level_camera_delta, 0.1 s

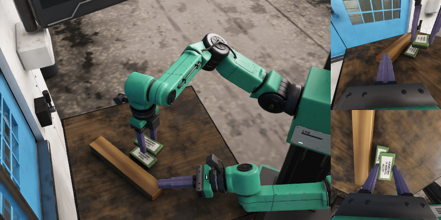R -81 782 619, 2 100 0, 59 -1 80, 39. L -39 806 495, -97 23 9, 9 0 100, 0. Camera 847, -3 72 70, 100 4 0

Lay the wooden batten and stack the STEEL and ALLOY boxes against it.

R481512491500512502490 L499503500500500499501
